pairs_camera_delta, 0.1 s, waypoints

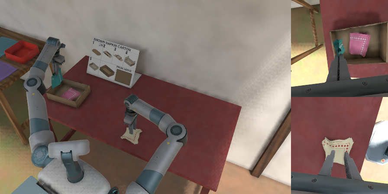R -82 211 1619, -1 71 70, -40 64 -66, 30. L -637 -173 1807, -19 66 73, 91 39 -12, 2. Base. Camera 2158, 2 -71 -70

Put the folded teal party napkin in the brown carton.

R: position x=+0 y=+0 z=+0 rotation rx=+0.1 ry=+0.3 rz=+0.4 | L: position x=+2 y=+9 z=+7 rotation rx=+0.0 ry=+0.2 rz=+0.0 grip=-2 | base forward=+0 left=+0 turn_left=+0.0
